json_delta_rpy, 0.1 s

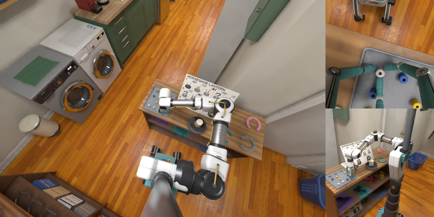R 475 103 19, 0 0 -100, 39 92 0, 22, tips 0 -17 200, 16 9 200, -16 9 200. Base. Camera 60 11 1014, 40 10 -91, 25 -97 0

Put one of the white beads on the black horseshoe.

{"arm": {"grip": 0.09, "thumb": {"thumb_x": 0.0, "thumb_y": -1.2, "thumb_z": -1.0}, "index": {"index_x": 0.5, "index_y": 1.2, "index_z": -1.0}, "middle": {"middle_x": -0.5, "middle_y": 0.2, "middle_z": -1.0}}}
